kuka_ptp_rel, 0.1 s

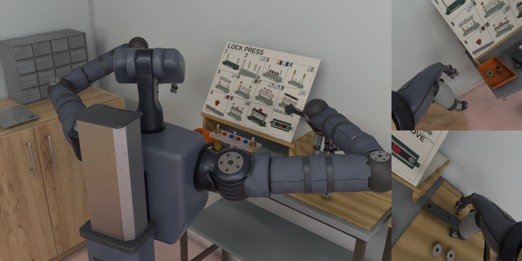R joints 119 76 -110 120 -112 76 -117, 500 -361 897, -1 0 -100, 96 -30 -1, 52, tips 15 13 124, 24 80 125, 6 81 126, -10 40 66, -21 39 59. L joints 104 58 -78 97 86 -78 24, 573 274 1001, 0 0 -100, -96 29 0, 73, tips 15 -3 124, 24 -91 126, 6 -91 125, -10 -40 66, -22 -39 59. Torso joints 525. Base. Camera -777 -562 1561, 81 42 -42, 46 -89 -1

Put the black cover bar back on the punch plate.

R: PTP_REL {A1 1.63, A2 -0.29, A3 -2.70, A4 -0.48, A5 -0.15, A6 -1.26, A7 0.14}
R: GRIP(52.0)
L: PTP_REL {A1 -0.06, A2 0.06, A3 -0.01, A4 0.06, A5 -0.02, A6 0.07, A7 0.00}
L: GRIP(73.6)
